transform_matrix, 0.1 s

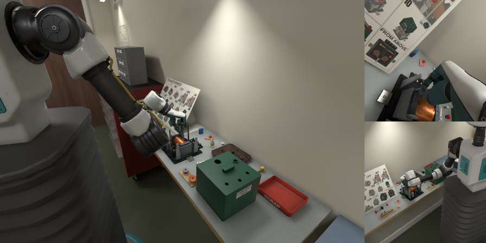R 295 -496 890, -17 -14 -97, 25 -96 10, 0, tips 15 39 124, 17 52 126, 6 45 62, -10 43 56, -22 42 51. Base. Camera -482 -367 1333, 88 -16 -44, -19 -98 -3
matrix: 0.953 0.249 -0.172 0.295 0.226 -0.964 -0.142 -0.496 -0.201 0.096 -0.975 0.890; gripper: 0.000; thumb: 0.015 0.039 0.124; index: 0.017 0.052 0.126; middle: 0.006 0.045 0.062; ring: -0.010 0.043 0.056; little: -0.022 0.042 0.051
base: 0.000 0.000 0.000

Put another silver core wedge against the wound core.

matrix: 0.954 0.248 -0.166 0.296 0.225 -0.963 -0.146 -0.497 -0.197 0.102 -0.975 0.885; thumb: 0.016 0.047 0.121; index: 0.018 0.043 0.122; middle: 0.007 0.045 0.062; ring: -0.010 0.043 0.055; little: -0.021 0.041 0.052
base: 0.000 0.000 0.001
